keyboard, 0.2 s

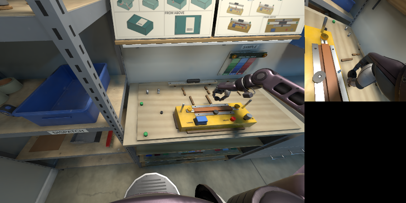R 361 411 389, 1 100 1, -66 0 75, 12, tips 14 22 104, 13 54 105, 6 38 52, -9 36 47, -18 35 43. Base. Camera 545, 0 75 66, 100 0 0

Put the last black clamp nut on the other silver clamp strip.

> a19 r3 s7 q7 x12
